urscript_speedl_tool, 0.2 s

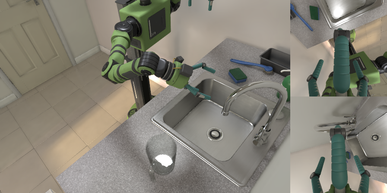R 163 522 521, 87 49 -8, -46 72 -51, 102. L 216 410 929, 0 100 0, -66 0 -75, 102. Camera 1757, -8 72 69, 99 11 0

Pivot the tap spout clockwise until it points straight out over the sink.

speedl(in_tool([0.086, -0.053, 0.180, 0.00, 0.00, 0.00]), a=5) # right
rq_move(0) # right
speedl(in_tool([0.000, 0.000, 0.000, 0.00, 0.00, 0.00]), a=5) # left
rq_move(0) # left
